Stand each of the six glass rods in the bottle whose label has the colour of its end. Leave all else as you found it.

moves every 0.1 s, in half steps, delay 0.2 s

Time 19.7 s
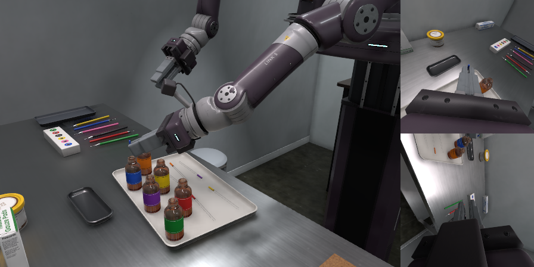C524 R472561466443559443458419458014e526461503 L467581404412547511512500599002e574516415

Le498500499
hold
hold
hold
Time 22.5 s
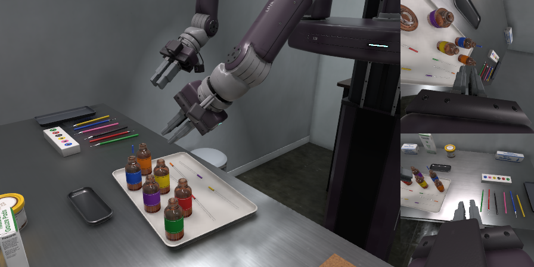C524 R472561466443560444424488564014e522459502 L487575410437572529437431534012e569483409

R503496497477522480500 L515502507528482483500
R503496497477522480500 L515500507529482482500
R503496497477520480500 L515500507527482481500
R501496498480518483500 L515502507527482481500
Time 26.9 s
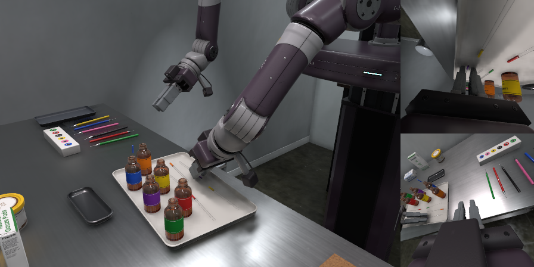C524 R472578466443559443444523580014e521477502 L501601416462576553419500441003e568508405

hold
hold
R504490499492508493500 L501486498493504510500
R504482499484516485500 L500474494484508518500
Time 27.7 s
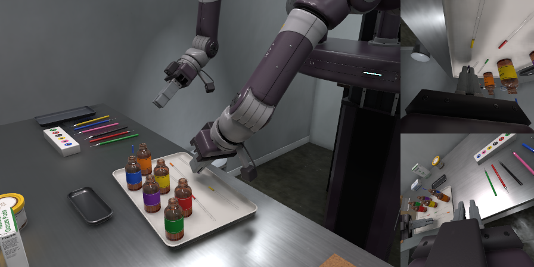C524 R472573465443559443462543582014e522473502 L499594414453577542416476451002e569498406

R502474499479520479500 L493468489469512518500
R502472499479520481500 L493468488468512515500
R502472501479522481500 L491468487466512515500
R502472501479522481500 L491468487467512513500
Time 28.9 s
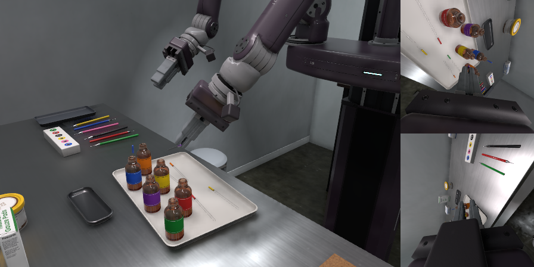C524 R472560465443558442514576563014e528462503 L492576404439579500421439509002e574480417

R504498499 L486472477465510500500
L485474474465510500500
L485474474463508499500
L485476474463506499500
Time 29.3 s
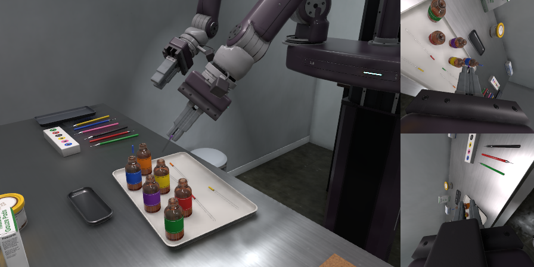C524 R472561465443558442514576563014e528462503 L488570399438577484423444531002e574479420

L485478474463506499500
L483480474461506497500
L483482472462504493500
L483484472465500491500
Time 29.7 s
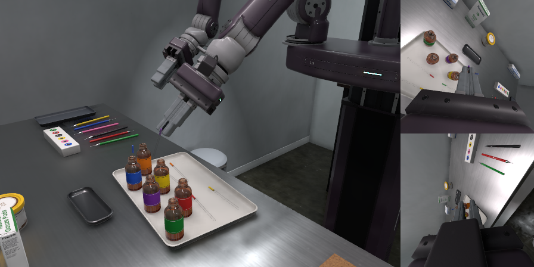C524 R472560465443558442514576563014e528462503 L484566393438571466425458550002e572480423

L483486474471500493500
L484488476476498497500
L492492485485498500500
L500496494
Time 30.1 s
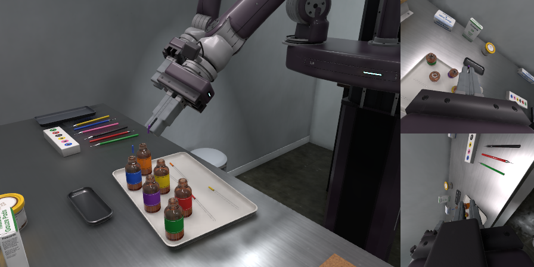C524 R472561465443558442514576563014e528462503 L479563387442564450423475558002e569484425

hold
hold
hold
L504498499497500497500
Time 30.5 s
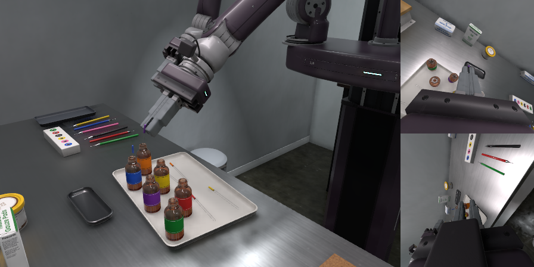C524 R472560465443558442514576563014e528462503 L479563387441563449423475558002e568485425

L506496495491500489500
L507496496487500481500
L507498498487500479500
L507500498487500481500
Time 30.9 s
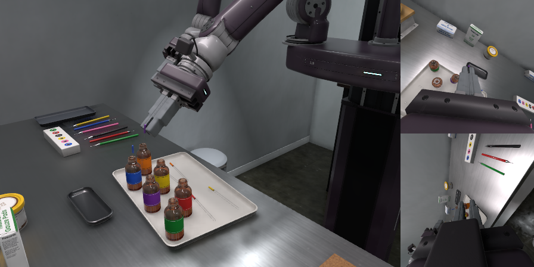C524 R472561465443558442514576563014e528462503 L479562386446565446421485560002e568486426

L509504497488500484500
L507506498491500489500
L504506499
L504508499498500499500
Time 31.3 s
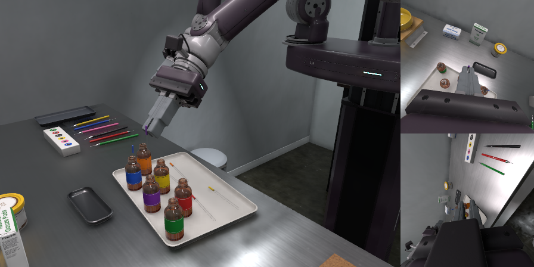C524 R472561465443558442514576563014e528462503 L480563385454566440420500560002e566489427

L504508499
L502504501
L502500501
hold
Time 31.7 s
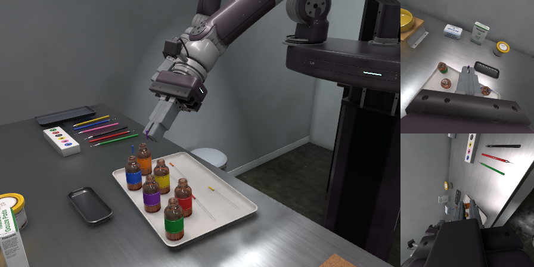C524 R472561465443558442514576563014e528462503 L480565385455566440420501560002e565491427

L504498499
hold
L504510499
L502532499
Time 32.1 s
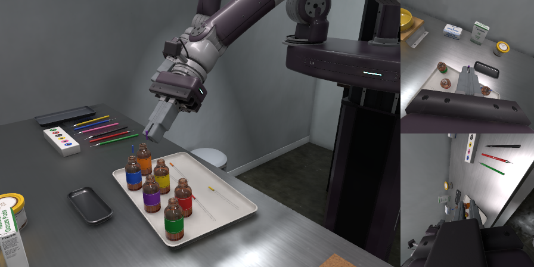C524 R472561465443558442514576563014e528462503 L480565385455566440420501560002e565491427

L502550499
L502558501
L504552501500500500500
L504538501
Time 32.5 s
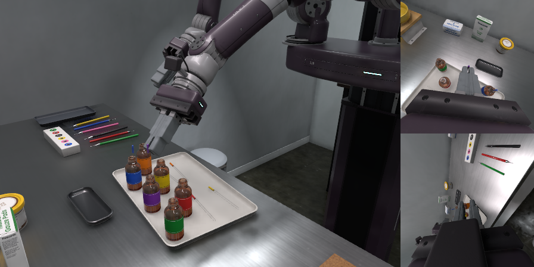C524 R472561465443558442514576563014e528462503 L480575385455566440420501560002e564499427

L504522501
L504510501
L504502499500500500510
hold
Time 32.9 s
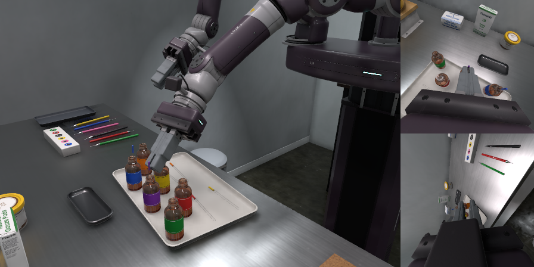C524 R472561465443558442514576563014e528462503 L480582385455566440420501560007e563504427

hold
hold
hold
hold
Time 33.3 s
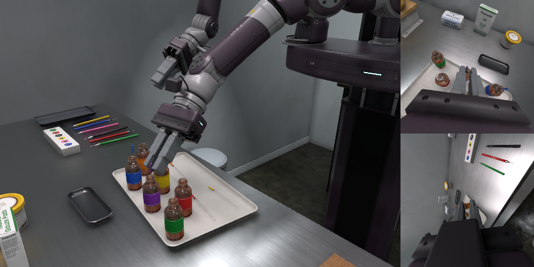C524 R472561465443558442514576563014e528462503 L480582385455566439420501560012e563504427

R502496499492508493500 L514492515507502504500
R502496499484514485500 L527488529515502507500
R504496499481518480500 L531486535524500511500
R504498499479520479500 L531490535531498516500
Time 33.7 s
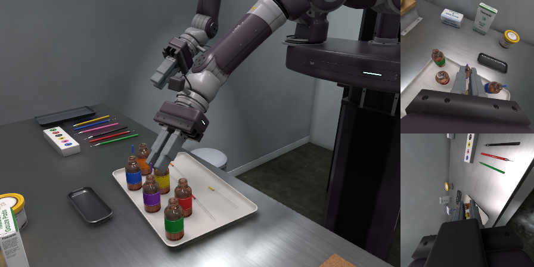C524 R472560465443558442522579558014e528461503 L482581388453568443421496561012e564498428

R504498499479520481500 L528496532533496514500
R504498499481520480500 L523498528536494513500
R502498501481522480500 L520500525536492513500
R502498501479522479500 L520502525536490511500
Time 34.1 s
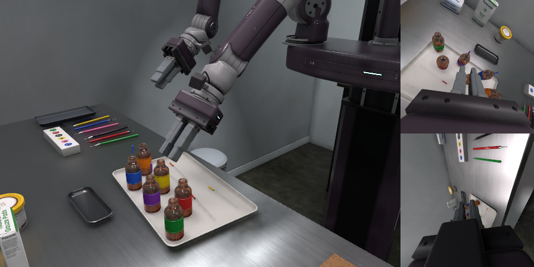C524 R472560465444559442545581538014e527461503 L488579396446574461421470553012e568488426

R502498501479522481500 L518504522537488509500
R502498501481522482500 L515506519538488507500
R502496499482520482500 L513508519538488507500
R502496499484518485500 L511508518536488507500
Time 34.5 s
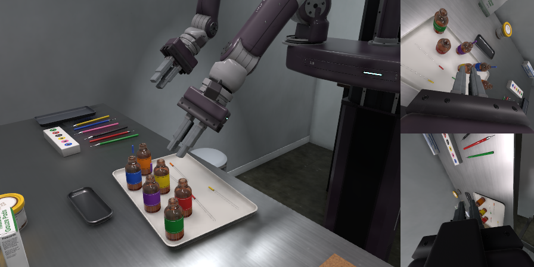C524 R472561465443558442560578519014e527461503 L490581400444579475419454538012e571485424

R502498501490510491500 L512510516536488505500
R502498501497504497500 L510510516537488503500
L508512515537488503500
L507512511535488500500
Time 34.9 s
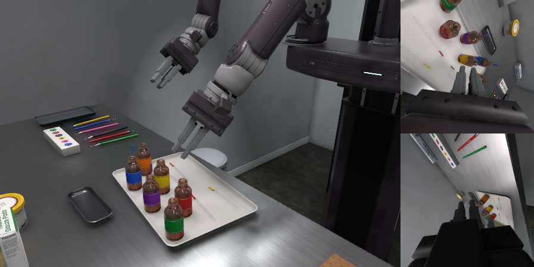C524 R472560465443558442567574508014e527461503 L492583404442581491419444516012e572485420

L505512510536488498500
L505516510536488498500
L503516509535488496500
R504498501 L502514507535488494500
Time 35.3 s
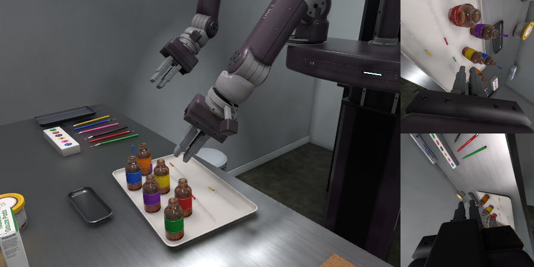C524 R472560465443558443567574508014e527461502 L492586407443582507418444493012e570486415

L502516507535490494500
L501516504536490492500
L499516504536490490500
L499516504535490490500
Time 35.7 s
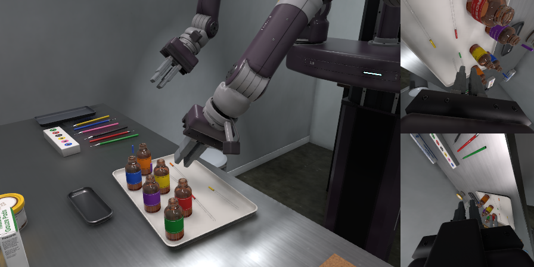C524 R472560465443558443567574508014e527461503 L492591408447581526416455469012e569493410

L497518503535490488500
L496518501533490487500
L496518499530488484500
L496514501529486482500
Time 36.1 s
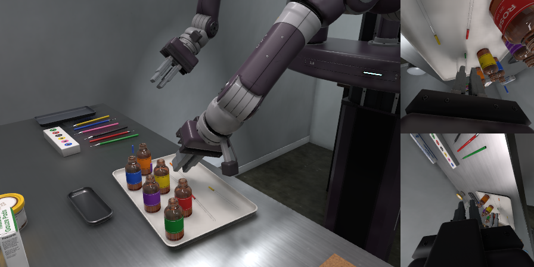C524 R472560465443558443567574508014e527461503 L491595409452578541415471455012e568504405

L496512501525486480500
L496510499520486483500
L501506498511490491500
hold
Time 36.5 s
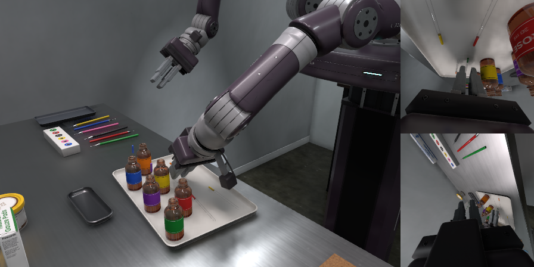C524 R472560465443559443567574508014e527461503 L489598409459576550419495442012e569519404

hold
hold
L502498501
hold
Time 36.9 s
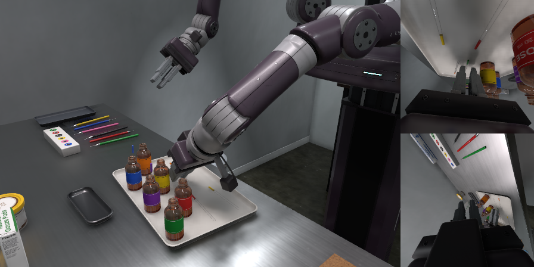C524 R472560465443558443567574508014e527461503 L489598409458576550419495441012e569520404

hold
hold
L504498501
L501502502
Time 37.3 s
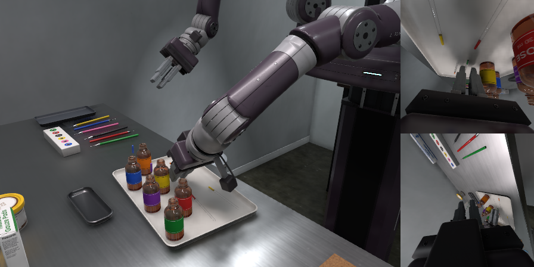C524 R472560465443558443567574508014e527461503 L489598409458576550419495441012e569520404

L501504504
L501506502
L504506501
L504506501
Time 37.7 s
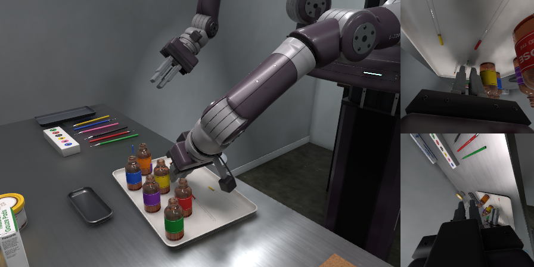C524 R472560465443558443567574508014e527461503 L489600409459576550419495441012e569522404

L504506501
L504506499
L504498501
hold
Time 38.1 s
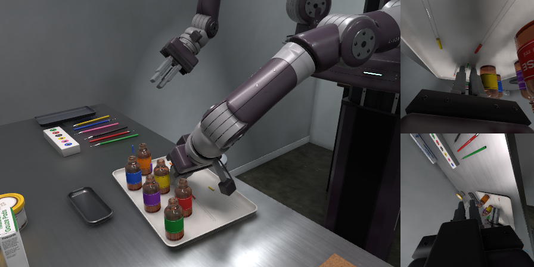C524 R472560466443558443567574508014e527461503 L489601409458576550419495441013e569524404

hold
hold
hold
hold
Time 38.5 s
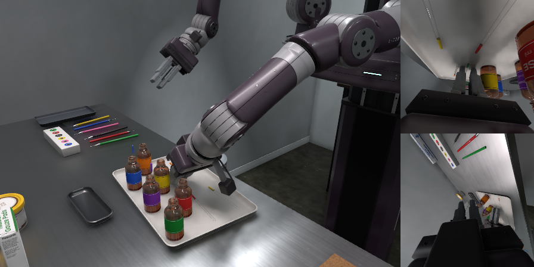C524 R472560465443558443567574508014e527461503 L489601409458576550419495441013e569524404

L502498499500500500487
hold
hold
hold
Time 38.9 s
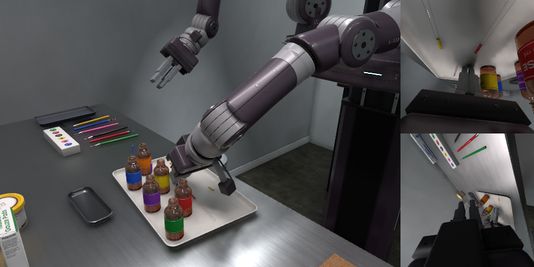C524 R472560465443558443567574508014e527461503 L489601409459576550419495441003e569524404

L506488500496510507500
L509478497492520514500
L511472493486524519500
L512472489483524520500
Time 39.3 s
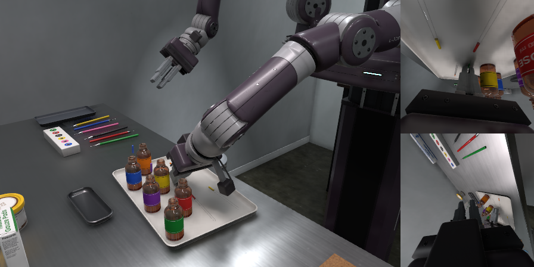C524 R472560465443558443567574508014e527461503 L489599409458575551416489448002e569521403

L513470485483524520500
L513470483481524521500
L514468481479522521500
L513466477479520521500
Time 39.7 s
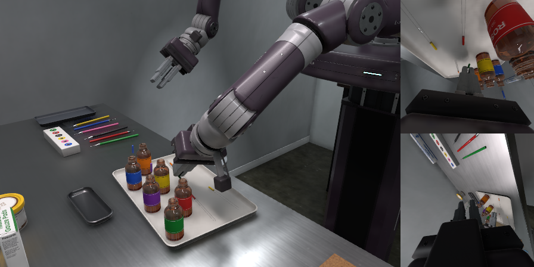C524 R472560465443558443567574508014e527461503 L491593406455575549411469467002e569511402

L514466475479520521500
L514468475477520520500
L513468472475518520500
L511468472473516519500
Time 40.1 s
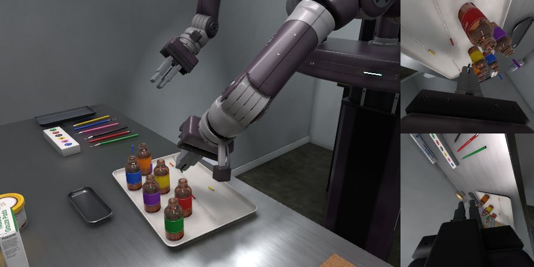C524 R472560465443558443567574508014e527461503 L493586400450575544414451487002e571500400

L511468470473516519500
L511468470473516519500
L509468469471516518500
L509470469471514518500
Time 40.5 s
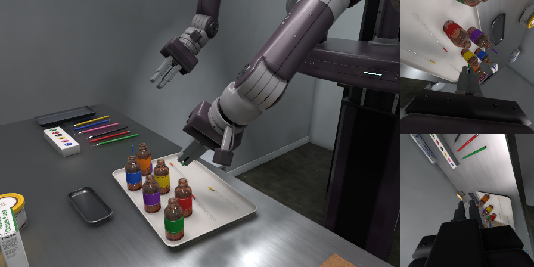C524 R472560465443558443567574508014e527461503 L495579394444575535422438508002e574491399

L509472469472514517500
L509472469470514516500
L507474471470514516500
L505476470471516514500
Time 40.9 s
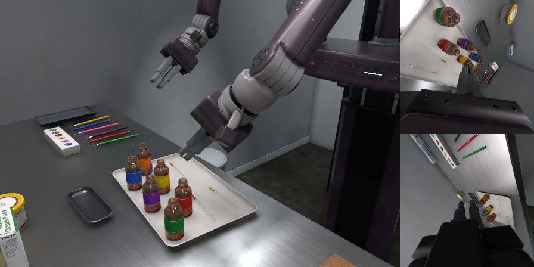C524 R472560465443558443567574508014e527461503 L497574387438574526433433531002e577484398

L505478470469516513500
L505478470469514513500
L502480471469514513500
L502482471467516511500
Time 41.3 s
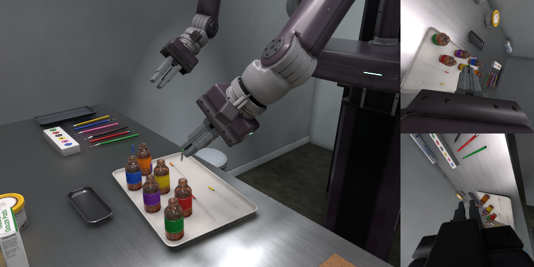C524 R472560465443558443567574508014e527461503 L497568380432571515447437556002e580480398

L502482473467516511500
L499486475469516512500
L497488474470516510500
L497490476469516507500
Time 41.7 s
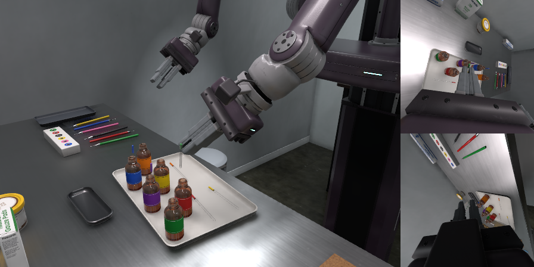C524 R472560465443558443567574508014e527461503 L497566375428569508458447574002e582478397

L496492478467518507500
L494492479469518507500
L491496483473516506500
L490498484477512506500
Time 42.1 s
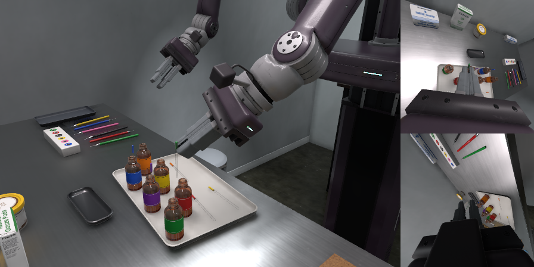C524 R472560465443558443567574508014e527461503 L495564370425566502472465589002e582479396

L495498490487506502500
L501500496496502501500
hold
hold
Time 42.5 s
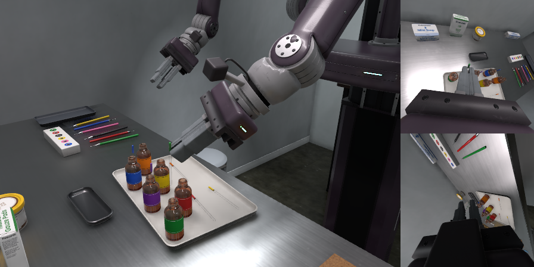C524 R472560465443558443567574508014e527461503 L493564367424565500478474594002e581481396

hold
L502496499494500498500
L503496497484500497500
L504496495478500496500
